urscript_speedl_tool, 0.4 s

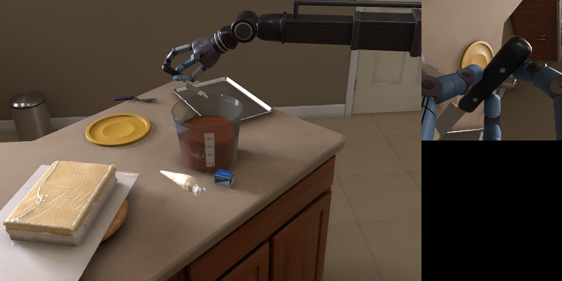R -120 554 1337, -80 57 20, -26 -62 74, 32, tips 0 -18 148, 24 18 149, -21 12 147. Camera 904, -2 51 86, 100 4 0

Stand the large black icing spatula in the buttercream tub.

speedl(in_tool([-0.020, 0.139, -0.015, -0.26, 0.25, 1.00]), a=5)
rq_move(224)
set_thumb([0.000, 0.000, 0.000])
set_index([0.000, 0.000, 0.000])
set_middle([0.000, 0.000, 0.000])
